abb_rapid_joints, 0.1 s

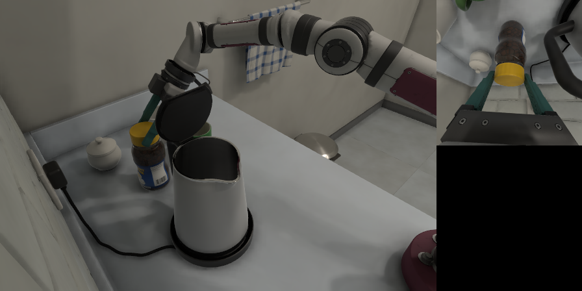R joints 31 66 36 17 71 -91, 619 -225 159, 55 28 -79, -44 90 0, 64. Camera 387 288 535, 10 -78 -62, -99 -9 -4
MoveAbsJ [31.1,66.4,36.4,17.2,71.0,-90.9], vmax, fine, tool0;
g_MoveTo 64.0;

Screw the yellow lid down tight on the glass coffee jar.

MoveAbsJ [29.3,60.1,51.5,22.9,54.8,-81.2], vmax, fine, tool0;
g_MoveTo 54.2;
